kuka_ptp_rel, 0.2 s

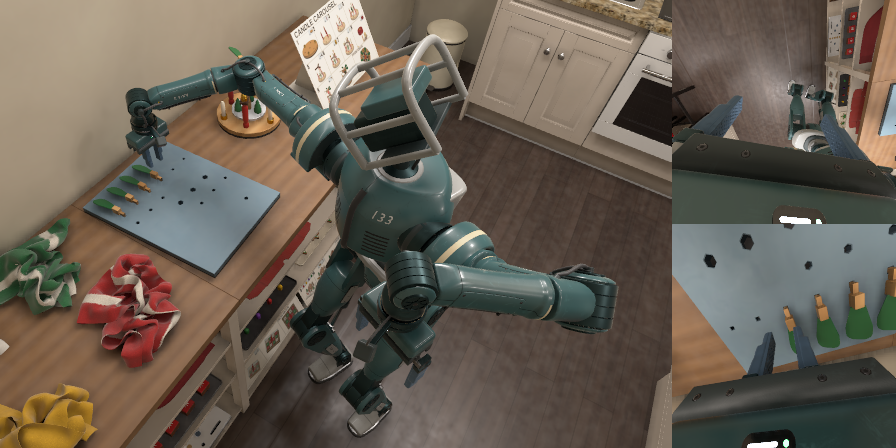R joints 46 91 -56 74 -87 81 -125, 340 -648 92, -1 0 -100, 95 30 -1, 27. L joints -5 133 38 99 -41 105 -147, 333 303 449, 0 0 -100, 0 -100 0, 110. Torso joints 431. Base. Camera 674 512 1232, -43 -46 -78, -79 61 8

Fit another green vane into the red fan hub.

R: PTP_REL {A1 -0.72, A2 -1.73, A3 -0.25, A4 -1.10, A5 -0.72, A6 -1.48, A7 -5.24}
L: PTP_REL {A1 0.18, A2 -0.15, A3 -0.03, A4 0.13, A5 -0.02, A6 0.06, A7 0.04}
